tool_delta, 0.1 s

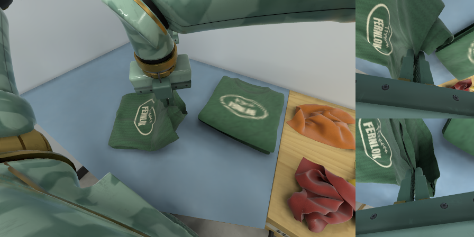R -25 242 248, 8 97 22, 99 -10 9, 4. L -44 240 397, 12 98 -19, 99 -10 10, 6. Base. Head 32 52. Camera 1241, 0 78 62, 100 0 0

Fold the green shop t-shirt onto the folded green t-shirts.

R504507471491500495496 L494503471490500499498 B500500500
